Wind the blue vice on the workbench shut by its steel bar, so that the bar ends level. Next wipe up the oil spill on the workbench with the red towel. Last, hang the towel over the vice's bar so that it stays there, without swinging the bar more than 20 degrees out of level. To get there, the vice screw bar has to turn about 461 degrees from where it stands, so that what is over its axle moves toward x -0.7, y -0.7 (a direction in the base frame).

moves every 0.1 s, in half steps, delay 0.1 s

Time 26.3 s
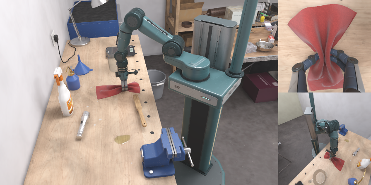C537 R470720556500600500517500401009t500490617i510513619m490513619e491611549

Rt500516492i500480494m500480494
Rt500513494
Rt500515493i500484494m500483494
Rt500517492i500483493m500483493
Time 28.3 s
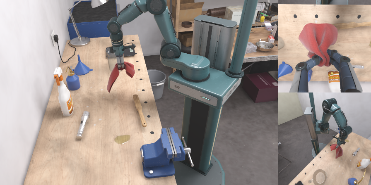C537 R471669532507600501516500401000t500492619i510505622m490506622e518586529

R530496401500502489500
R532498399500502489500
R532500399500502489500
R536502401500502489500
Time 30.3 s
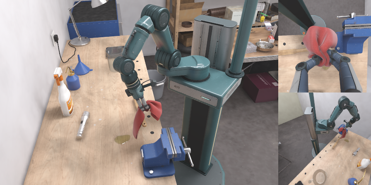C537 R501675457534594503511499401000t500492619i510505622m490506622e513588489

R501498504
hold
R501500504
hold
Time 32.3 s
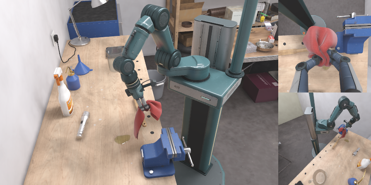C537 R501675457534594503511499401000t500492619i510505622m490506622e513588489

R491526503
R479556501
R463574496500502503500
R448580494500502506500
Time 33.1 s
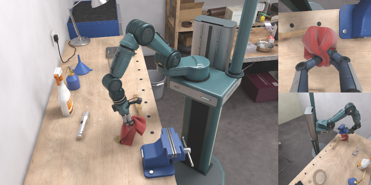C537 R478698455522598502511500401000t500492619i510505622m490506622e497601479

R422546490496500525500
R442560494498500524500
R465570495498500521500
R482572498498500518500
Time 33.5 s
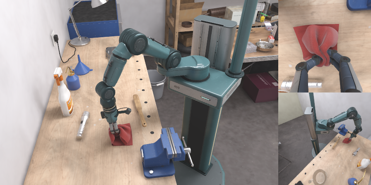C537 R464711454506600500511500401000t500492619i510505622m490506622e490609476

R494558500
R500538500500500506500
R500518500
hold
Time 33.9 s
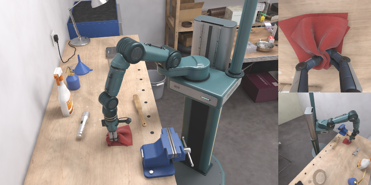C537 R463719453500600500511500401000t500492619i510505622m490506621e488615473

hold
R513506491
R527504482
R547504486
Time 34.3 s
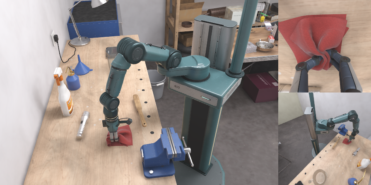C537 R465719452500600500511500401000t500492619i510506622m490506621e489614471

R561504492e526490490
R571504505
R569504518
R553504524
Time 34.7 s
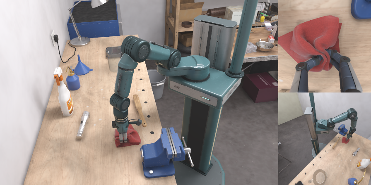C537 R478720452499600500511500401000t500492619i510506622m490506621e495611470

R533504529
R506504533
R485504531
R461504523
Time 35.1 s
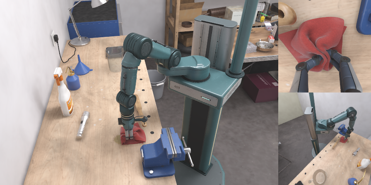C537 R480720457500600500511500401000t500492619i510506622m490506621e495609472

R442504514
R434504499
R435504487
R451504477
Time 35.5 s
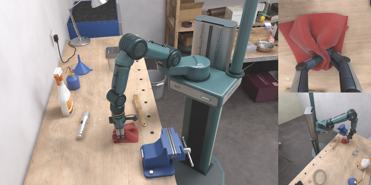C537 R467720457500600500511500401000t500492619i510505622m490506621e489613475

R471504472m500479489
R495504472
R519504474
R543504482
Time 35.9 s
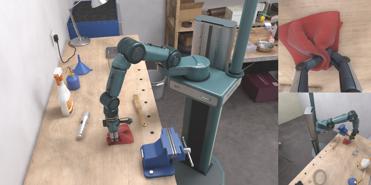C537 R465720452500600500511500401000t500492619i510505622m490506622e489615472

R563504491
R571504505
R569502518
R554502526
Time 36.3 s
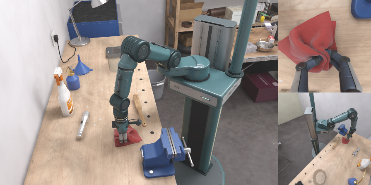C537 R476720451499600500511500401000t500492619i510505622m490506622e493612470

R533504529m500479488
R507504531
R483504529
R458504523
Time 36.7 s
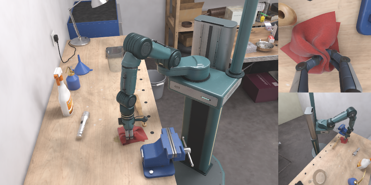C537 R480720457500600500511500401000t500492619i510505622m490506622e495609472

R440504512
R434504499
R437504488500500500500
R451504477
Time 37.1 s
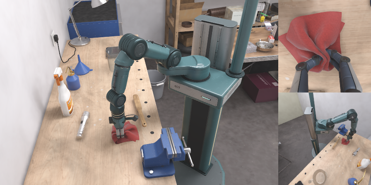C537 R467720457500600500511500401000t500492619i510505621m490506622e489613475

R470504468
R496504449
R515502437
R523502454
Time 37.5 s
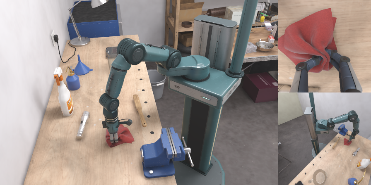C537 R465720448500600500511500401000t500492619i510505621m490506622e490616469

R522502488
R519502532
R513504567
R511502585
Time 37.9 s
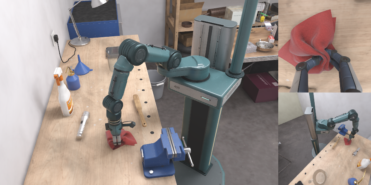C537 R468720452499600500511500401000t500492619i510505621m490506622e490613471

R513502584
R515504554
R519504518
R525504474
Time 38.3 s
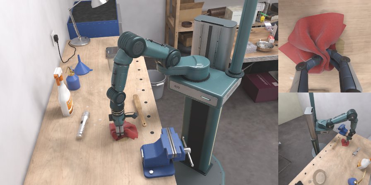C537 R470720462499600499511499401000t500492619i510505621m490506622e490611477

R530502442
R529502423
R531504425
R527502453
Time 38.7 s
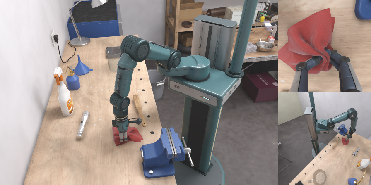C537 R476720449500600500511500401000t500492619i510505621m490506622e494612467

R520502489
R516504532
R515502568
R513502587e490488551
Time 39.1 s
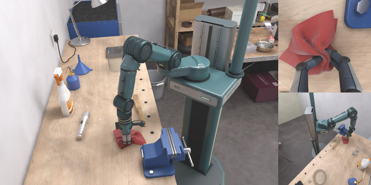C537 R479720453499600500511500401000t500492619i510505621m490506622e495610469

R511498582e491490549
R507474554e506474544
R502442520
R503414503t500522486
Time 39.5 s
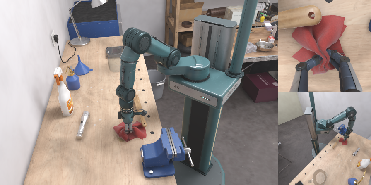C537 R480714464500600500511500401000t500492619i510505622m490506622e497604480

R504400499
R506394500
R511394500
R528400495
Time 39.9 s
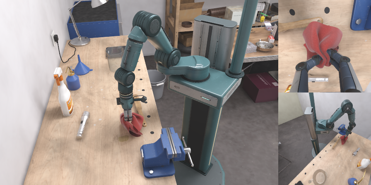C537 R481691464500600500511500401000t500492619i510505622m490506622e509591490

R550412489
R574438483
R588466477
R580484480
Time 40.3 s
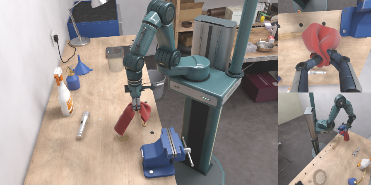C537 R496677460499600500511500401000t500492619i510505622m490506622e522584497

R558492486
R530496494
hold
hold
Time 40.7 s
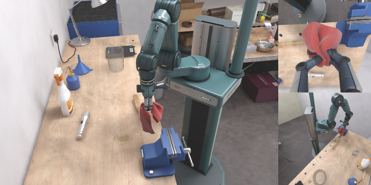C537 R504676458500600500511500401000t500492619i510505622m490506622e526584497

R500500503
hold
R501500501
hold
